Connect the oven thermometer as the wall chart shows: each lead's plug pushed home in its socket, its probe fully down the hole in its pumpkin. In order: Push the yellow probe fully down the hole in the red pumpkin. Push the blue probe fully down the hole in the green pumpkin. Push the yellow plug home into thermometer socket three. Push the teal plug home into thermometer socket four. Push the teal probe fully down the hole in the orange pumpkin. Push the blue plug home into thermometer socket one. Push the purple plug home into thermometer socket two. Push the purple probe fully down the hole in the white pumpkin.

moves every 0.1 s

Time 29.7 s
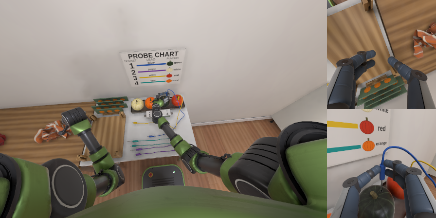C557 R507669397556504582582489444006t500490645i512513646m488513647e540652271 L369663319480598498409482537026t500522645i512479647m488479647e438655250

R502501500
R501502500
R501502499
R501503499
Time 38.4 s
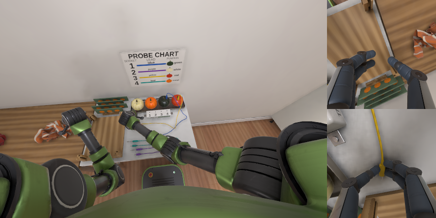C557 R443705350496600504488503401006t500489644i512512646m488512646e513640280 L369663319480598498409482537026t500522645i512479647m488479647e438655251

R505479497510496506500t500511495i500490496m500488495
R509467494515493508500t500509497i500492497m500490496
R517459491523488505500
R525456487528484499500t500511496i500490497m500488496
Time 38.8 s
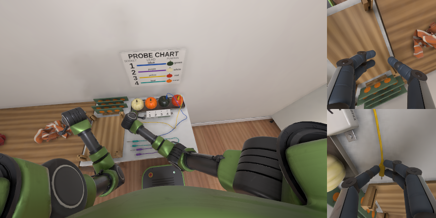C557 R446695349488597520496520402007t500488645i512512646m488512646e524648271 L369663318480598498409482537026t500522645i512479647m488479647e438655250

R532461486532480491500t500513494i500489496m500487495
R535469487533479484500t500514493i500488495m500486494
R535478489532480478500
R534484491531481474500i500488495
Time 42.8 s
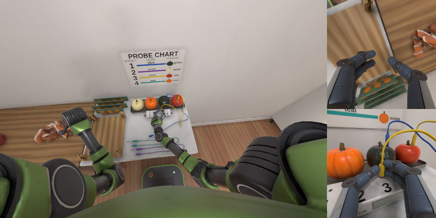C557 R496694372527505596596489474006t500489645i512512646m488511646e551655255 L369663319480598498409482537026t500522645i512479647m488479647e438655251

R500510499
R501511499
R502512499
R502514499
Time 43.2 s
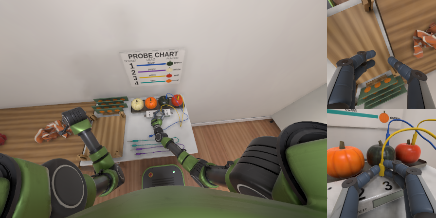C557 R495696373527504596596489474006t500489645i512512646m488512646e550655256 L369663319480598498409482537026t500522645i512479647m488479647e437655252

Rt500515493i500489496m500487495
R501510500
hold
hold
R501504499
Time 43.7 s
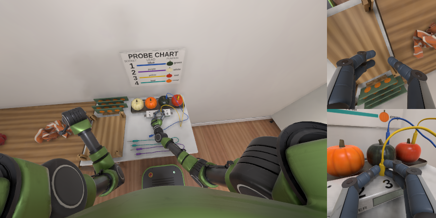C557 R495696373527503596596489473006t500489644i512513646m488512647e549655257 L369663319480598498409482537026t500522645i512479647m488479647e438655252

R500500499t500511495i500491497m500490496
R500499499t500504499i500497499m500496499
R500499499t500499500i500501500m500501500
Rt500498500i500502500m500502500
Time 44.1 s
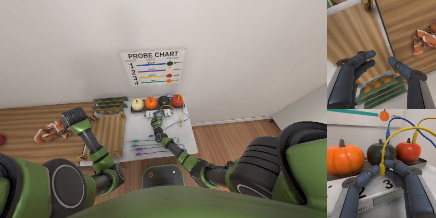C557 R495696371527505596596489474008t500489645i512513646m488513647e550655255 L369663319480598498409482537026t500522645i512479647m488479647e438655251

R501499498t500500499i500500499m500499500
R499498493t500499500i500501500m500500499
R497495485t500494500i500505500m500505499
R493491470500499502500t500493501i500506501
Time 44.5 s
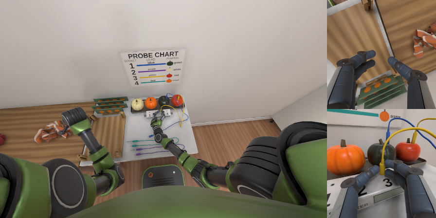C557 R495695369527505596596489474011t500486645i512515646m488515647e551655254 L369663319480598498409482537026t500522645i512479647m488479647e438655251

R489487457499499506500i500504501
R481484443496498516500m500502500
R475482436493499526500
R470483436489500533500t500499500
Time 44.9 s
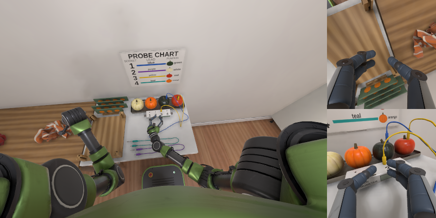C557 R488690351523514596597505476021t500481645i512519647m488519646e559655247 L369663319480598498409482537026t500522645i512479647m488479647e438655251

R467486441484502537500
R465490448480505537500
R465493453478508537500
R466496458476511535500
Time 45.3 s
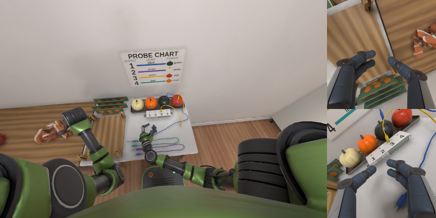C557 R475687331515544589585541466022t500480645i512519647m488519646e562655248 L369663319480598498409482537026t500522645i512479647m488479647e437655251

R468498461474512533500
R468499465472514530500
R469501467470516528500
R469503470469518525500
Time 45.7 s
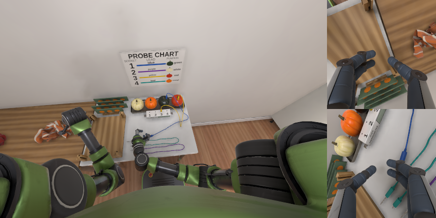C557 R463688318505575566557553437022t500480645i512519647m488519646e555656250 L369663319480598498409482537026t500522645i512479647m488479647e438655251

R470505472468520522500
R471508474468521518500
R472511477467522515500
R477514481470522510500
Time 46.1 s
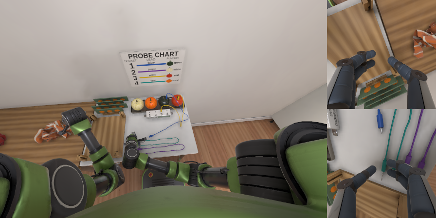C557 R453691309497593537529536411022t500480645i512519647m488519646e542655254 L369663319480598498409482537026t500522645i512479647m488479647e438655251

R482516486473520505500
R490515492480515501500
R495513496486511499500
R499508498492506499500
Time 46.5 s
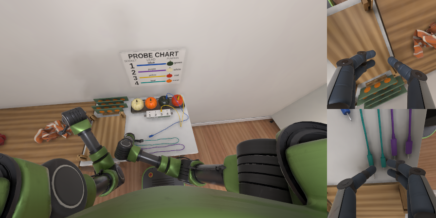C557 R447697303496600505503506400022t500480645i512519647m488519646e532652257 L369663319480598498409482537026t500522645i512479647m488479647e438655251

hold
hold
hold
R503505500501497500500
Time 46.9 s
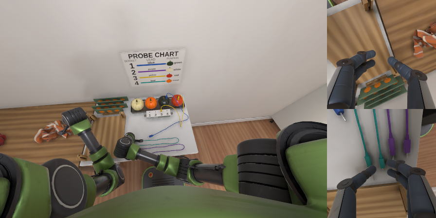C557 R447698303497600502501502400022t500480645i512519647m488519646e531652258 L369663319480598498409482537026t500522645i512479647m488479647e438655251

R505511500501495500500
R505517500501495500500
R503518500t500504500i500495499m500496500
R502514499
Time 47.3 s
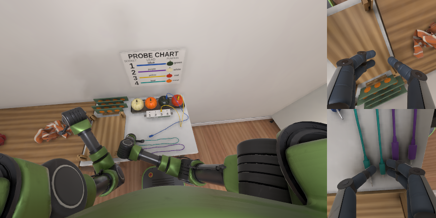C557 R448704304497600503506503400019t500482645i512517646m488518646e533653257 L369663319480598498409482537026t500522645i512479647m488479647e438655251

R501509499t500504500i500495500m500496500
Rt500504500i500496500m500496500
R501502499t500504500i500497501m500496500
Rt500504500i500497501m500496500
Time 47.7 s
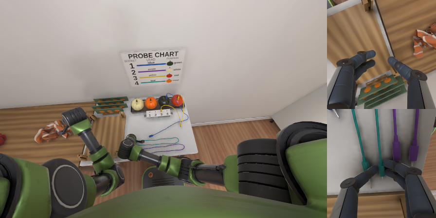C557 R448705304497600503507503400011t500485645i512512646m488514646e533653258 L369663319480598498409482537026t500522645i512479647m488479647e438655251

Rt500499500i500500501m500496500
Rt500503499i500499500m500498500
Rt500510496i500494498m500494498
Rt500516493i500490496m500490496
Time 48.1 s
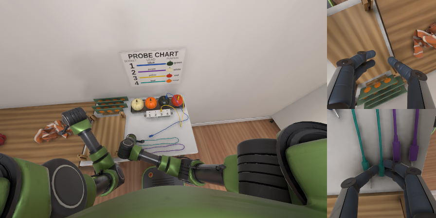C557 R448705304497600503507503400007t500488645i512512646m488512646e533653258 L369663319480598498409482537026t500522645i512479647m488479647e438655251

Rt500516492i500488495m500488495
Rt500515493i500487495m500487495
hold
R502497500502500502500
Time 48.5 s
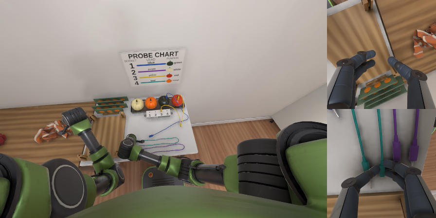C557 R448705304496600503507503400006t500489644i512511646m488512646e533653258 L369663319480598498409482537026t500522645i512479647m488479647e438655251

R503491500505500504500
R506480500511499507500
R511470501517498509500t500509497i500491497m500491496
R519465504525497510500
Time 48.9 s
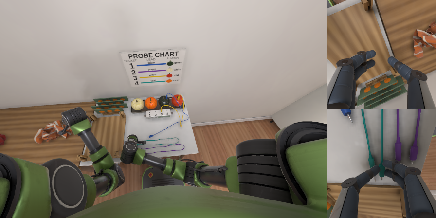C557 R450698304488598518507519402006t500488644i512511646m488512646e539654255 L369663319480598498409482537026t500522645i512479647m488479647e438655251

R525465507531497509500t500510496i500490496m500490496
R531470511537495506500t500512495i500489496m500489496
R533474514540493502500t500514494i500488495m500488495
R534480516541491498500t500515493
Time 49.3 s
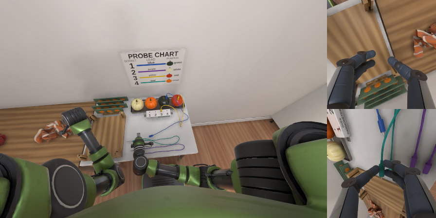C557 R460687310480580557511560421006t500488645i512511646m488512646e557656250 L369663319480598498409482537026t500522645i512479647m488479647e438655251

R534484517541490495500
R535488517540488491500
R535490518540487488500
R536492521538487484500
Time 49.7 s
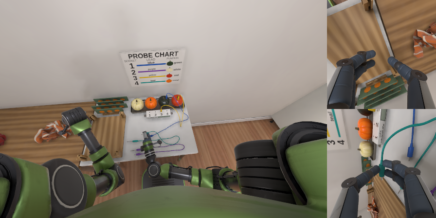C557 R473681317476546586529587461006t500489644i512511646m488512646e572654247 L369663319480598498409482537026t500522645i512479647m488479647e438655251

R537495523536488480500
R537497525533491476500
R537498526530493472500
R536498528526495469500t500511495i500489495m500489495
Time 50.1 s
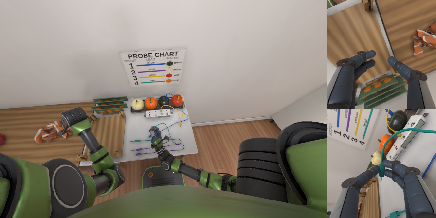C557 R486679327475517595558581501006t500489644i512511646m488512646e580651239 L369663319480598498409482537026t500522645i512479647m488479647e437655251

R535499530523497466500t500509497i500491496m500491496
R533501533519500463500
R531503535515503461500
R529504538512506460500
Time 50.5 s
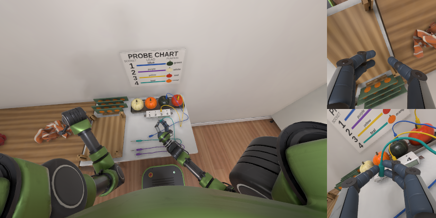C557 R498680340481506598588545515006t500488645i512511646m488511646e575650227 L369663319480598498409482537026t500522645i512479647m488479647e437655251

R528506542510507460500t500510496
R526510550508509461500t500511495
R523514557506510464500t500512495i500490496m500490496
R516517556503509475500t500514494i500488495m500489495
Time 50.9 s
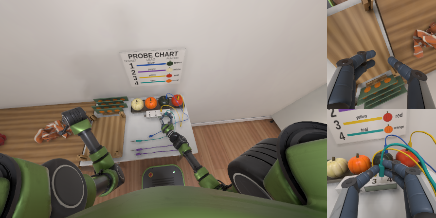C557 R507684359494503600600499506006t500488645i512511646m488511646e565653230 L369663319480598498409482537026t500522645i512479647m488479647e437655251

R509518551500507487500m500488495
R503516538498505495500
R501513526
R500507512
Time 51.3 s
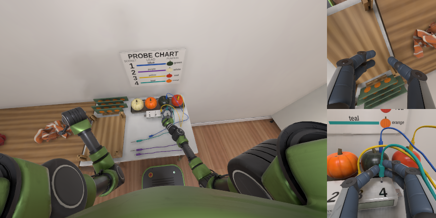C557 R509690372500504600600491500006t500488645i512510646m488511646e558655241 L369663319480598498409482537026t500522645i512479647m488479647e438655251

R500503504t500509496i500491496m500492496
Rt500511495i500492497m500492497
hold
hold
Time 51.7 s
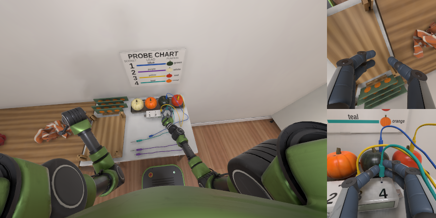C557 R509690373500504600600491501006t500488645i512511646m488512646e557655243 L369663319480598498409482537026t500522645i512479647m488479647e438655251

hold
R500499499500501500500
R500500499
R500501498
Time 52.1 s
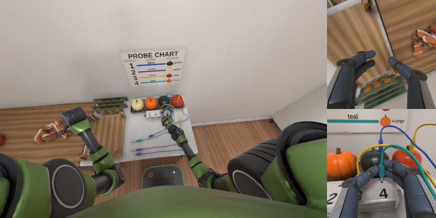C557 R509690373501504600600491500006t500488645i512511646m488512646e558655243 L369663319480598498409482537026t500522645i512479647m488479647e438655251

R500503498
R500504498
R501505499
R501505499
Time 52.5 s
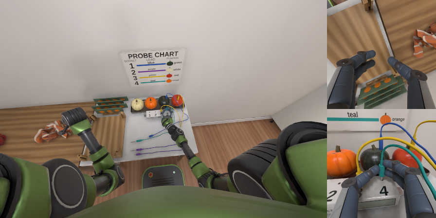C557 R509692372501504600600491500006t500488645i512511646m488512646e557655243 L369663319480598498409482537026t500522645i512479647m488479647e438655251

R501505500
R500505499
R500504499
Rt500511495m500490496
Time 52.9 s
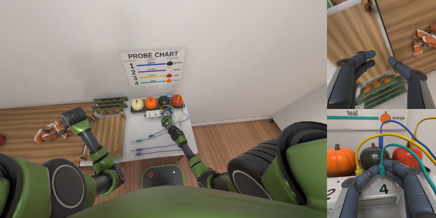C557 R508693373501504600600491500006t500489645i512511646m488512646e557655244 L369663319480598498409482537026t500522645i512479647m488479647e438655251

Rt500513494i500490496m500489495
Rt500515493i500489495m500487494
Ri500488495
hold
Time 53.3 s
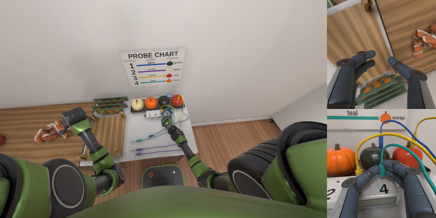C557 R508693373501504600600491500006t500489644i512511646m488512646e557655244 L369663319480598498409482537026t500522645i512479647m488479647e437655251

R501503499
R501506499
R501509499
R501509499
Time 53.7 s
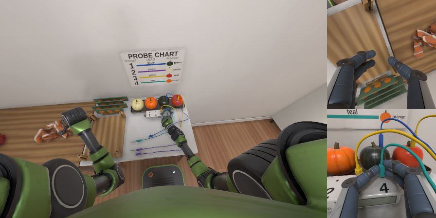C557 R508695373501503600600491500006t500489644i512511646m488512646e557655245 L369663319480598498409482537026t500522645i512479647m488479647e437655251

R501511498
R501513498
R501513499
R501510499
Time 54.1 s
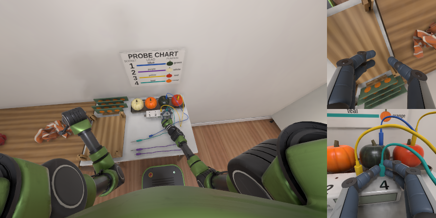C557 R508696373500503600600491500006t500490644i512512646m488513646e556655247 L369663319480598498409482537026t500522645i512479647m488479647e437655252

hold
hold
R501504499
R501500499t500511495i500490496m500490496
R501499499t500504499i500497499m500496499
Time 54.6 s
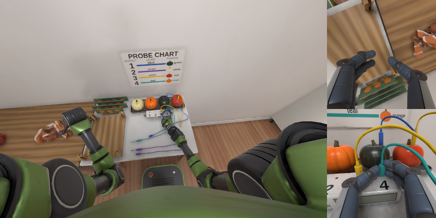C557 R508696373501503600600491500006t500489644i512512646m488513646e556655246 L369663319480598498409482537026t500522645i512479647m488479647e437655251

R500499498t500499500i500501500m500501500
Rt500498500i500502500m500502500
R500499498t500500499i500499500m500500499
R501497493t500499500i500501500m500500499
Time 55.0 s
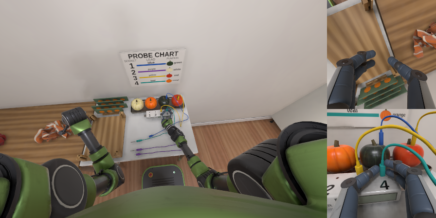C557 R508696372501504600600491500010t500488644i512514646m488515647e557655245 L369663319480598498409482537026t500522645i512479647m488479647e437655251

R501495484t500495500i500505500m500504500
R501492470500499501500t500494501i500506500m500505500
R500488456500498504500t500494501i500505500m500504500
R497484442499496512500t500496501i500502500
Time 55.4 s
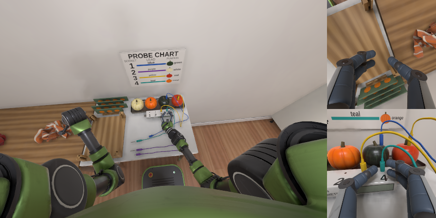C557 R508693363500505600600493501019t500483645i512519647m488519646e561654236 L369663319480598498409482537026t500522645i512479647m488479647e438655251

R492482433498493520500
R484482432496491529500
R476484436494491535500
R471488445491493537500
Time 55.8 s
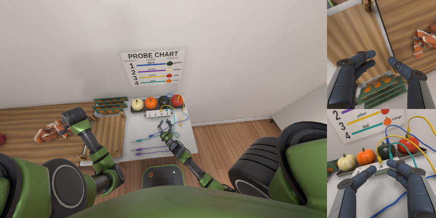C557 R502687340488508599596525510021t500481645i512519647m488519646e574650226 L369663319480598498409482537026t500522645i512479647m488479647e437655251

R468492454489496536500
R467496463485499535500
R465499468481503533500
R464501473477507530500
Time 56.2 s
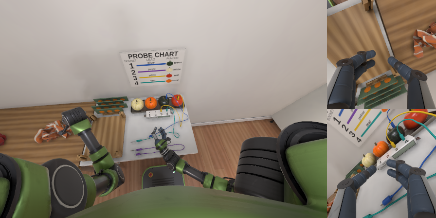C557 R490685325480517596576565504022t500481645i512519647m488519646e583650235 L369663319480598498409482537026t500522645i512479647m488479647e437655251

R463502477473511526500
R465504481469514522500
R466505483466516519500
R468506486464517516500
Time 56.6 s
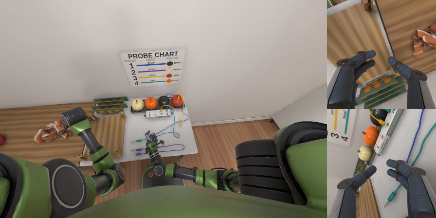C557 R478686318485541590554580473022t500480645i512519647m488519646e575653246 L369663319480598498409482537026t500522645i512479647m488479647e437655251

R469506489462517513500
R471507491461516510500
R473508493460514508500
R475511495459512505500
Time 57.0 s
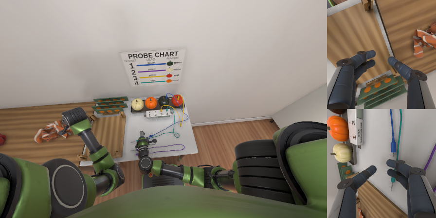C557 R466690314493580560529559425022t500480645i512519647m488519646e560655249 L369663319480598498409482537026t500522645i512479647m488479647e438655251

R477512497459510503500
R481513498462507501500
R485513499467504500500
R491511499475502499500
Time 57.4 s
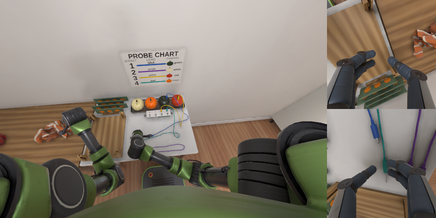C557 R459695313495598517519518403022t500480645i512519647m488519646e545655254 L369663319480598498409482537026t500522645i512479647m488479647e438655251

R496509499482501499500
R499506499490501499500
hold
hold
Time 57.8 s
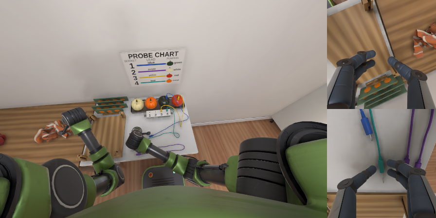C557 R457698312496600501517502402022t500480645i512519647m488519646e540654257 L369663319480598498409482537026t500522645i512479647m488479647e438655251

hold
R501505501501499500500
R500511502502497500500
R500516501
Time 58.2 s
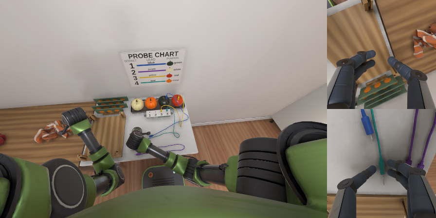C557 R457701313496600502519503402022t500480645i512519647m488519646e540654257 L369663319480598498409482537026t500522645i512479647m488479647e438655251

R500517500t500504500i500496500m500497500
R501514499i500495500m500496500
R501509499t500505500
Rt500505500i500495500m500496500
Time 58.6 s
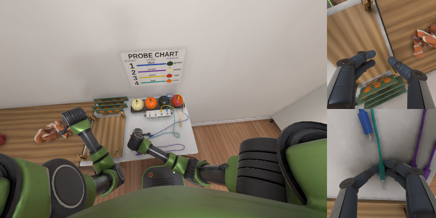C557 R457705313496600502520503402014t500485645i512515646m488516646e541654257 L369663319480598498409482537026t500522645i512479647m488479647e438655251

Rt500505500i500496500m500496500
R501502500t500505500i500496500m500496500
Rt500499500i500496500m500501500
Rt500504498i500498499m500498499
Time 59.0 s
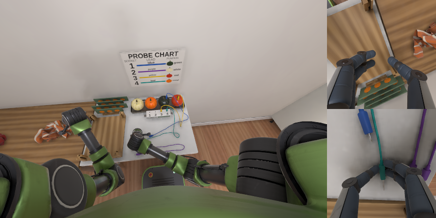C557 R457705313496600502520503402010t500487646i512512646m488515647e540654257 L369663319480598498409482537026t500522645i512479647m488479647e438655251

Rt500510495i500493497m500492497
Rt500516492i500490496m500488495
Rt500516492i500489496m500487495
Rt500515493
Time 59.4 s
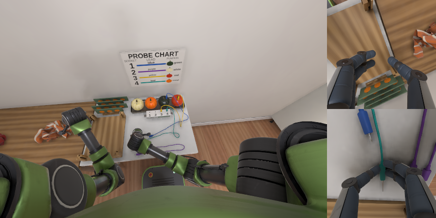C557 R457705313496600502520503402006t500490644i512512645m488513646e540654257 L369663319480598498409482537026t500522645i512479647m488479647e438655251

Rt500514494i500489496
R502497499501499501500
R502491500503499502500
R502479502506497504500t500511495i500490496m500489496
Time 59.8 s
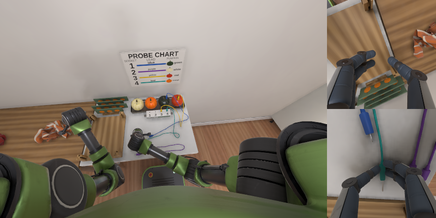C557 R457704313495600504521505402006t500490644i512512646m488513646e542654257 L369663319480598498409482537026t500522645i512479647m488479647e438655251

R503468506511495505500t500509497i500492498m500491497
R504457514517492504500
R506452523523490500500
R506450533528488494500i500492497
